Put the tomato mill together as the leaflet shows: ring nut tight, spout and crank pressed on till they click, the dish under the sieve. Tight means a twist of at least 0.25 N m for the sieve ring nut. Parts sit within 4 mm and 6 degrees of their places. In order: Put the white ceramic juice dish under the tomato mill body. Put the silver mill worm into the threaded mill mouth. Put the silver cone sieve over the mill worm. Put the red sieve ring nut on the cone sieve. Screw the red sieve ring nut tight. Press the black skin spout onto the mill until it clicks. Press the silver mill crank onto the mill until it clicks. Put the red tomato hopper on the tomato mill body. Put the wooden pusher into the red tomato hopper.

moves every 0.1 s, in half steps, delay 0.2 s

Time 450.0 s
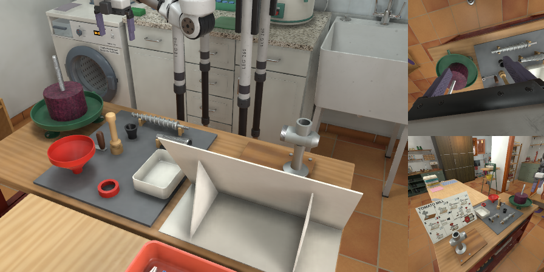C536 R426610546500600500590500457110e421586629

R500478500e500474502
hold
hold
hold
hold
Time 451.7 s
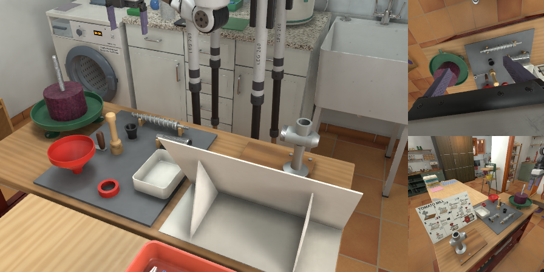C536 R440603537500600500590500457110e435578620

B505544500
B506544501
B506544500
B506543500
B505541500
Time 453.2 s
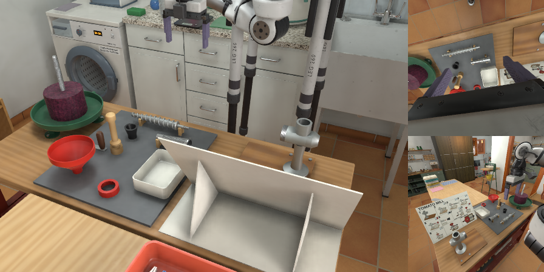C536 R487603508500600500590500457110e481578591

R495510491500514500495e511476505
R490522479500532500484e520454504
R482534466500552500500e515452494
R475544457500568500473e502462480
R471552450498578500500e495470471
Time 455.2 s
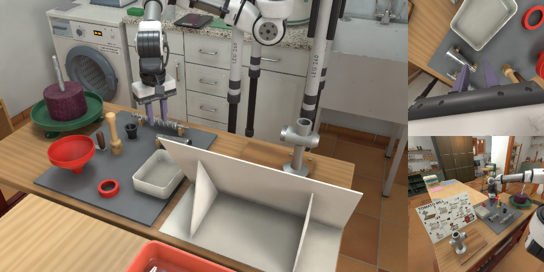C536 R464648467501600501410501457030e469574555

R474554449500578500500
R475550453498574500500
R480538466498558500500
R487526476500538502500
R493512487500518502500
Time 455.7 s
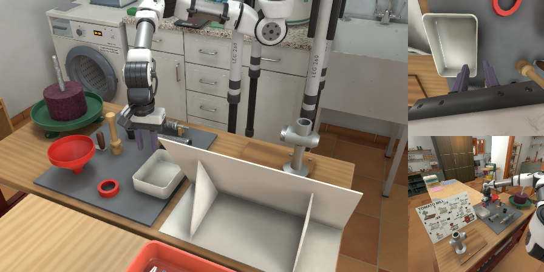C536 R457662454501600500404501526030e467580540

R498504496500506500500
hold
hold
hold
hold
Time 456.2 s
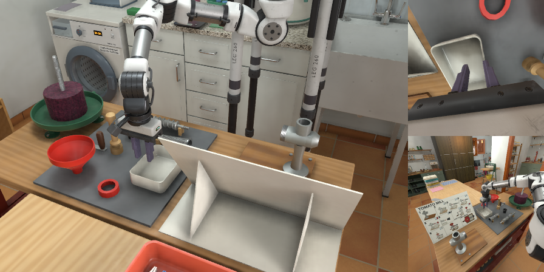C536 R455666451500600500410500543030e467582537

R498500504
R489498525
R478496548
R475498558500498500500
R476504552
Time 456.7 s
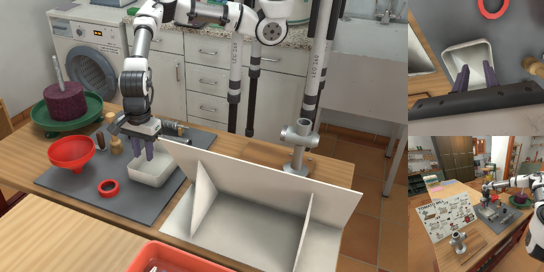C536 R454666453500600500410500543030e467582538

R486506531
hold
hold
hold
R500522500
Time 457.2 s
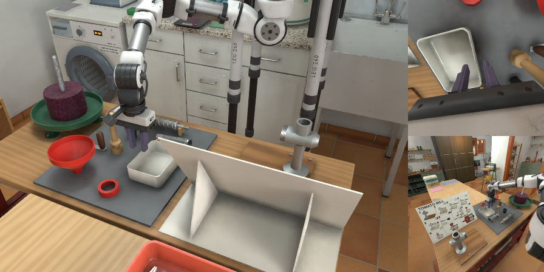C536 R450666463500600500409500542030e467581547

R500544500
R500554500
R500544500
R500526500
hold
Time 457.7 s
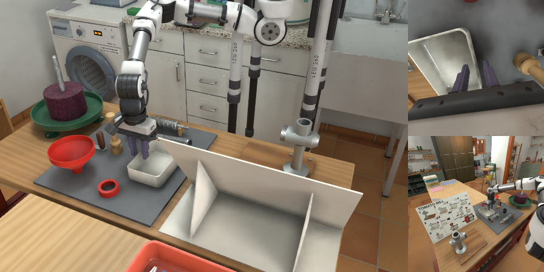C536 R450674463501600500409500542030e466585546

hold
R500500500500500502470
hold
R500500502500500500500
hold
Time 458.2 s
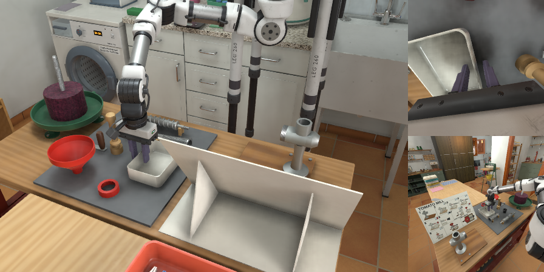C536 R450676463500600500409500542029e466586546

hold
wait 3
R502478500
R508454499500500498500
R533434496499498492500
R563428497497496488500
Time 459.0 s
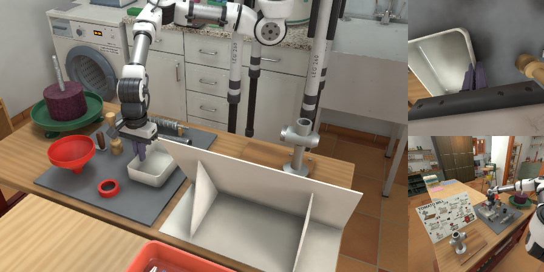C536 R450675463500600501409500542003e466586546

R593430498497494488500
R614438503499492492500
R630456505500494498500e511464507
R634476507502498504500e502492500
R633502513501500508500e499502488
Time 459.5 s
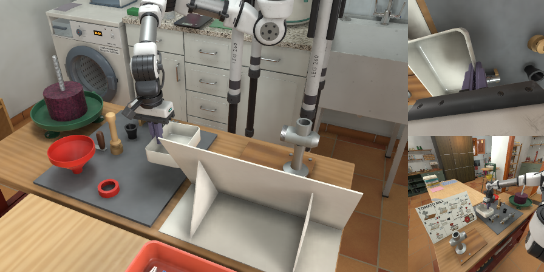C536 R468659462507600499408506538003e468576550

R629524519501502508500e501496474
R626540524501504506500e503494456
R626548524502504504500
R621550520500504500500
R611548515498504496500
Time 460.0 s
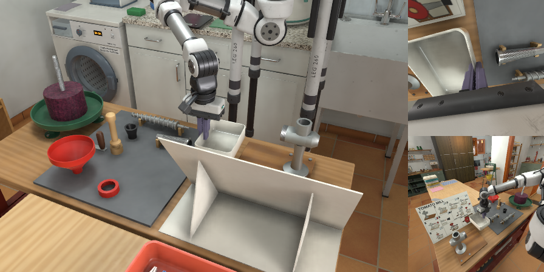C536 R501660466499600500408499539003e469573545

R583536511498504496500
R555522508
R528510503500502496500
R514504502
hold
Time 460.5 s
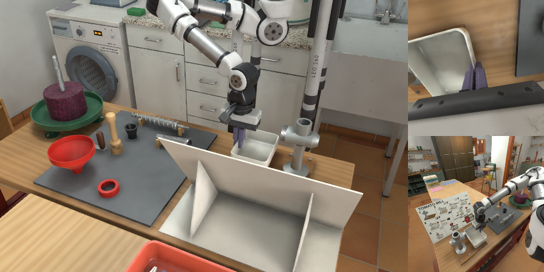C536 R526671470499600500409499542003e469576530

hold
R500498500498500500500
hold
hold
R507506495
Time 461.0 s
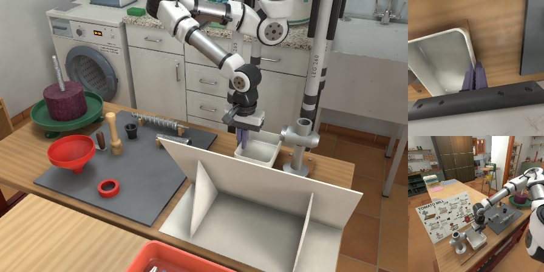C536 R527672470500600500410500543003e469577529

R513514489
R513518491
R508516497
R502508500498500498500
hold
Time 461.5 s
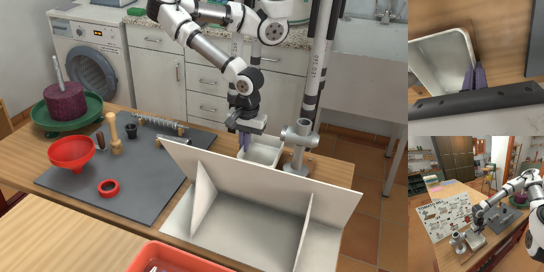C536 R529674469500600500410500543003e469579525

R500498500
hold
hold
hold
R500500500500500500527
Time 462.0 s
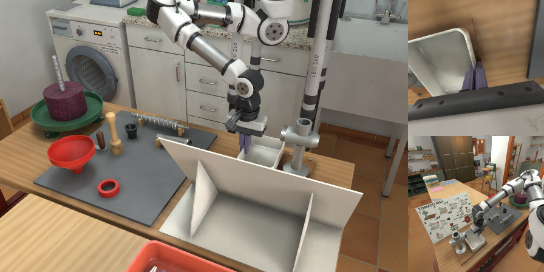C536 R530676469500600500410500543003e469580525

hold
hold
hold
hold
hold
hold
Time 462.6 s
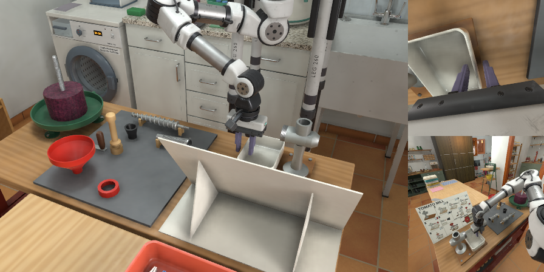C536 R529676469500600500410500543030e469580525

hold
R500476500
R498450502500498500500
R487442509500492500500
R472450517502484498506
R446462530504470498500
R423470544504456498511e494506606
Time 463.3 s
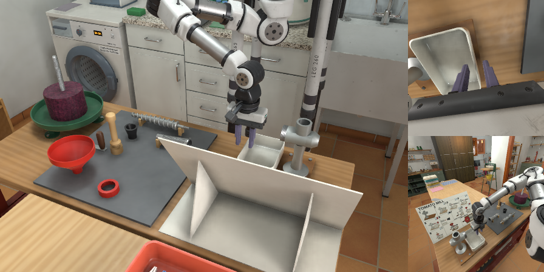C536 R529668469500600500409500541030e470575529

R409476554502446498500e498520623
R403482557500444498505e508516628
R401488559500442500500e518508623
R401492559498440502504e525512616
R402496561498440502500
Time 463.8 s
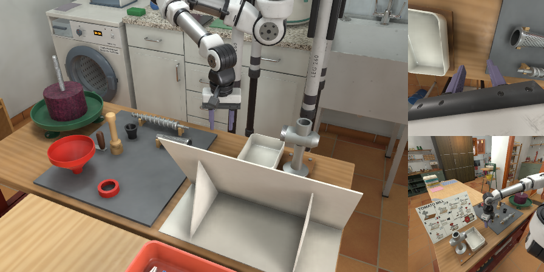C536 R509660481501600502400501503046e469575557

R400500561498442502504
R401504559500442502500
R401508559500440502500
R403514559500440500500
R403520557500442500500
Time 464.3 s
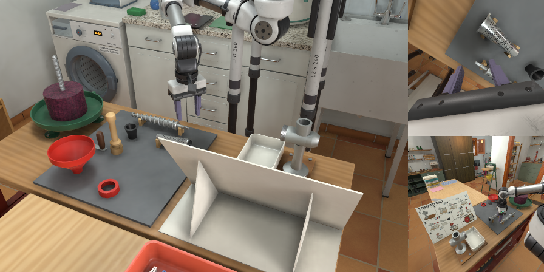C536 R484659496500600500412500453054e477579584

R405524556500444500500
R412526552500448502500
R433522541500460502500
R457514525502472502500
R479506512502486500500
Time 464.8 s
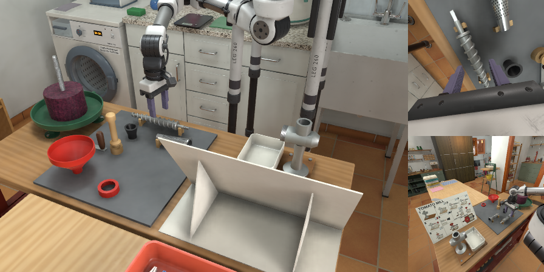C536 R459664511501600500446500416054e483585596

hold
hold
R500500500500500502500
hold
hold
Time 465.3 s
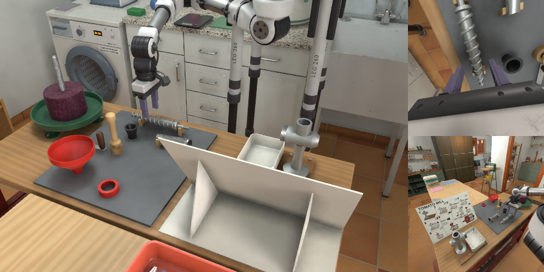C536 R453666515501600500457501410054e483587597

R502522500
R502544500500500498500
R500552498
R500544500
R502526500
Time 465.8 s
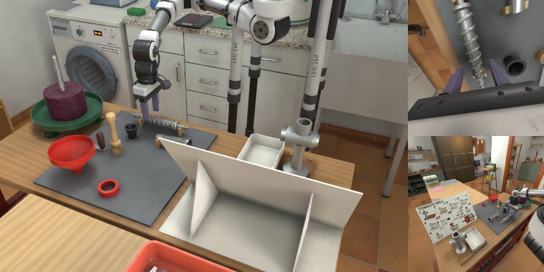C536 R453671515500600500457501410054e483589596

R500508500
hold
R500500500500500500460
R500500500500500500460
R500500500500500500460
R500500500500500500460
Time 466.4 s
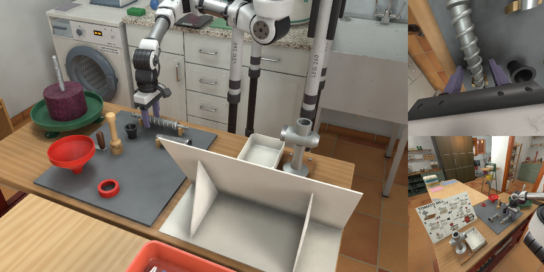C536 R453677515501600500457501410054e482592596

R500500500500500500465
hold
hold
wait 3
R500478500
R502458498
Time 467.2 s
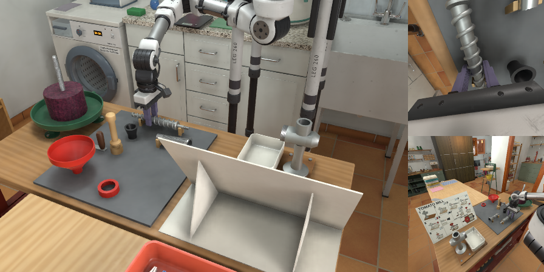C536 R453677515501600500457501410030e482592596

R513450491
R533456480
R561464461
R589470444
R606472433e476488461
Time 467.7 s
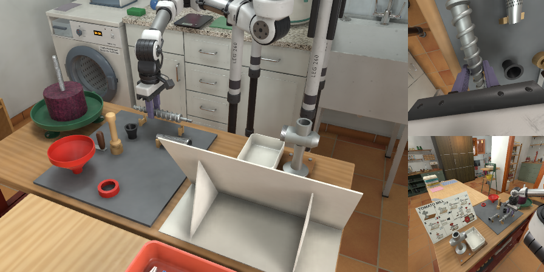C536 R456668513500600500457501410030e483587596

R613472430
R615472428500500498500
R617472429
R617474429
R615474428
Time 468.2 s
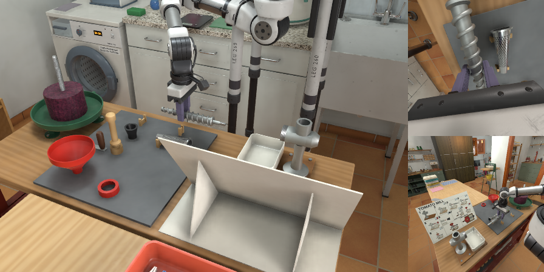C536 R485660494500600501457501410030e476582584

R611476430
R602478437
R578482452
R550488469
R524494485
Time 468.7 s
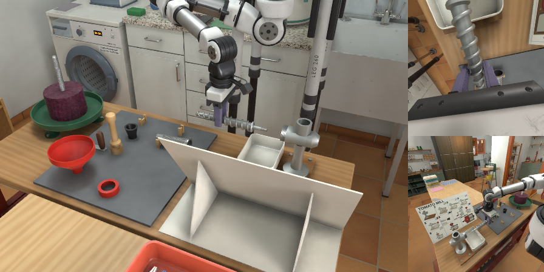C536 R513654477500600501457501410030e469577555

R511496493498500500500
R502498496
hold
hold
hold
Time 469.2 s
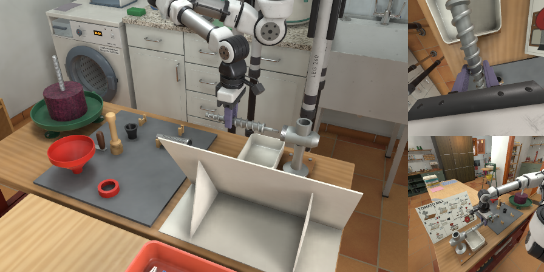C536 R518653474500600500457500410030e468576547

R519498490
R538498480
R551498474
R549498475
R540498480
R532498485498500498500
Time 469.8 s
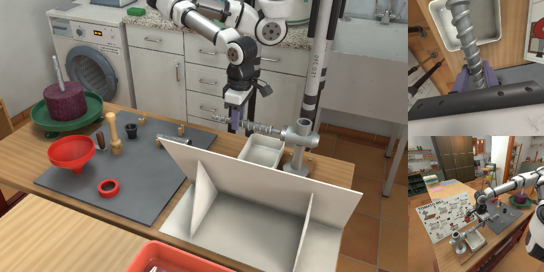C536 R525653471500600500457500410030e468575538

R538498484
R549498477
R555500474
R555500472
R553498476
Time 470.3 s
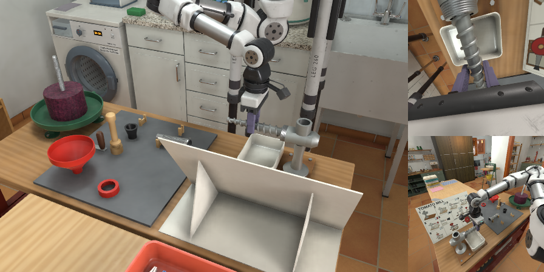C536 R534652466501600500457500410030e470574525

R547498477
R536498484
R523498489
R511498495
hold
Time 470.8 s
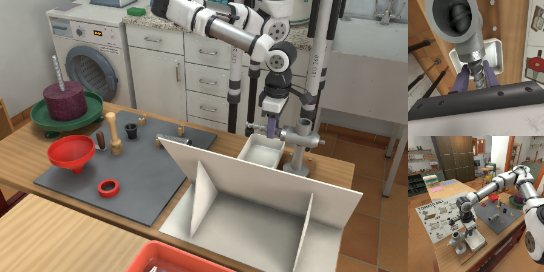C536 R548653459500600500457500410030e476573510

hold
R500500500500500500524
hold
hold
hold
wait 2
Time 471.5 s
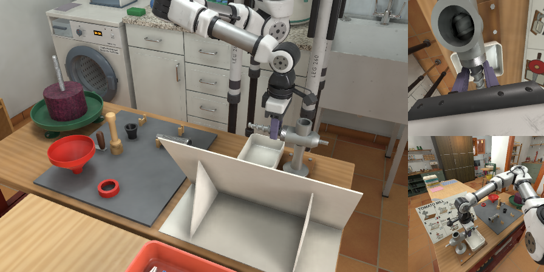C536 R549653459500600500457500410037e476573508

hold
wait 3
R493480505
R481458510
R462448516
R443454522502498498503
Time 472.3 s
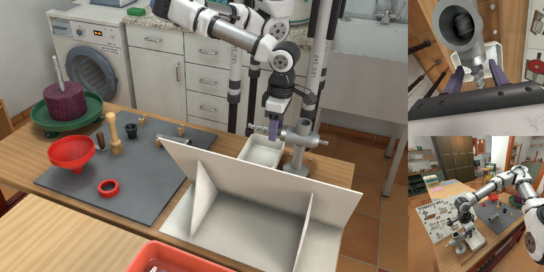C536 R549651459501600500457500410054e476573509

R416466529504496498500
R391478536504496498504
R377498538504498498500
R373516538502500500506
R375534534
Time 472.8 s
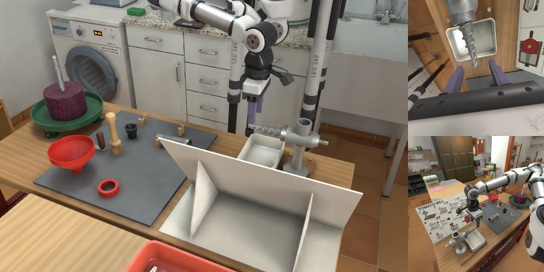C536 R531641465502600501459502409054e470572531

R376546530500502502500
R380558527498504504500
R384566525
R393570524
R403568523
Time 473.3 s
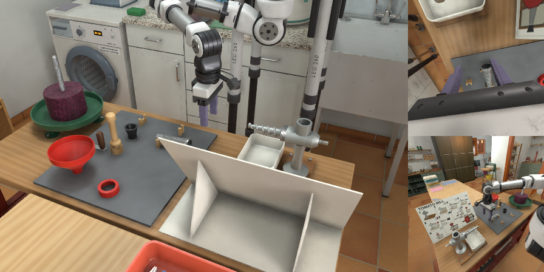C536 R499650474502600502458502409060e468582558

R428554518498500502500
R454538511
R477518505
R492506501
hold
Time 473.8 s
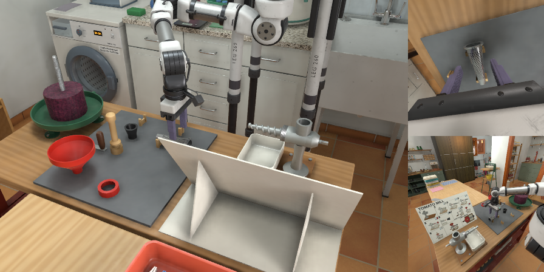C536 R478665480501600500457501410060e469590568

hold
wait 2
R502500498
hold
R500500498
hold
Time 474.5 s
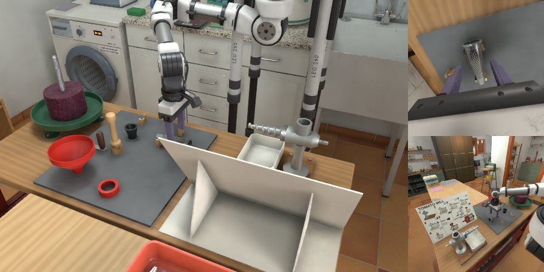C536 R477666480501600500457500410060e469591568

hold
hold
R500522500
R500546500
R500554500
R500544500
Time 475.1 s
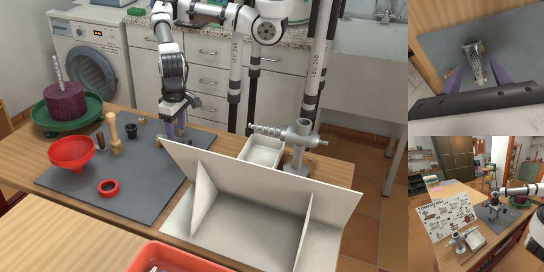C536 R477667479501600500457500410060e468591568

R502526500
hold
R500500500
R500498500500500500460
R500500500500500500460
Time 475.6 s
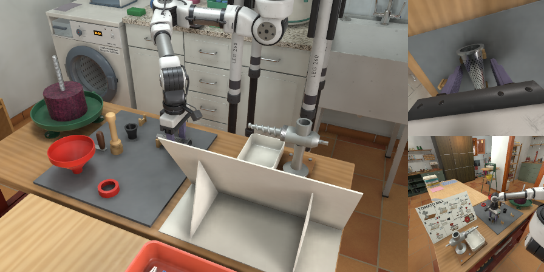C536 R477676479501600500457500410060e468596566

R500500500500500500460
hold
R500500500500500500460
R500500500500500500467
hold
hold
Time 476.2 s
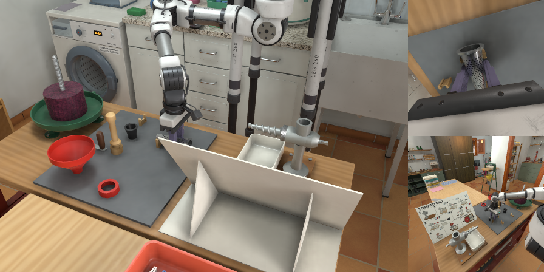C536 R477676479501600500457501410032e468596567

R500480500
R502458498e502486502
R510446499
R523448497
R553456494
R584462487
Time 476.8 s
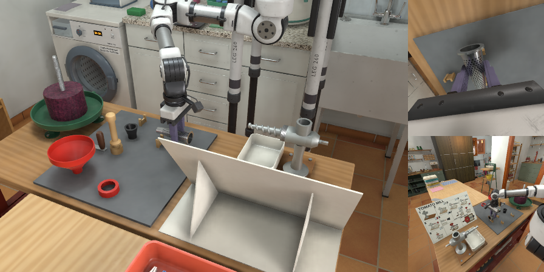C536 R478668479501600500457500410032e468593567

R608464484
R619462483
R618462485
R608466486
R582474489
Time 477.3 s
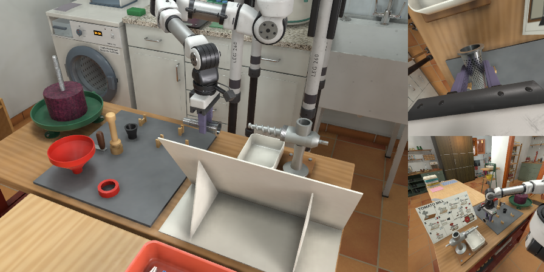C536 R503658476500600500457500410032e467586559

R553484492
R527492495
R512496497
hold
hold
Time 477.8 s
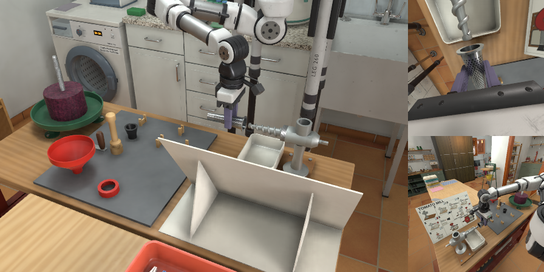C536 R518653474500600500457500410032e466582547

hold
R517500492
R534500482
R549500475
R553500476
R555500476
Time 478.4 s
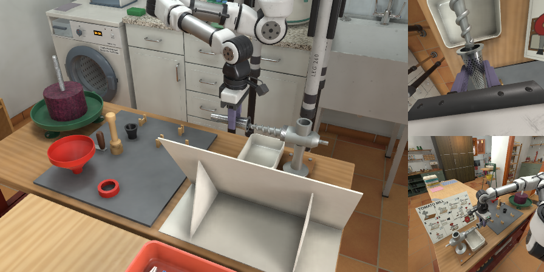C536 R522653472501600500457500410032e466582542

R553500474
R553498474
R551498476
R542498481
R530500485
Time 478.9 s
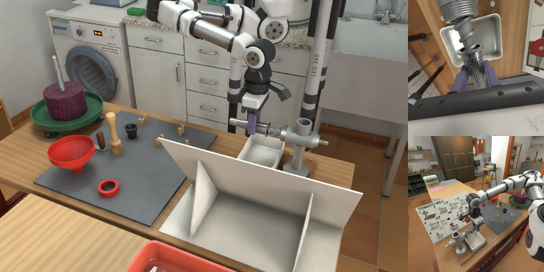C536 R536653465500600500457501410032e469580524

R521500490
R515500492
hold
hold
R500500500500500500500
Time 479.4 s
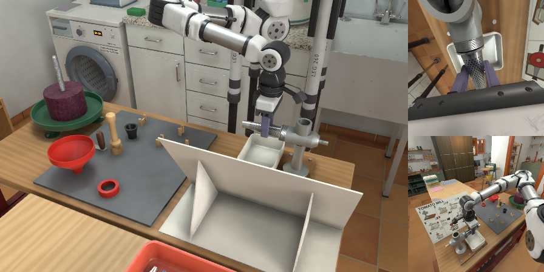C536 R544653462500600500457500410032e472580514

hold
hold
hold
R500500500500500500528
hold
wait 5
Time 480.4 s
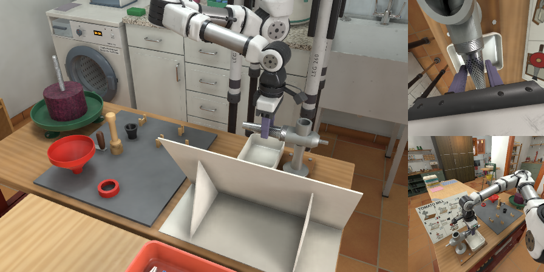C536 R544653461500600500457500410047e472580514

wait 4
R498498502
hold
hold
hold
R492478503
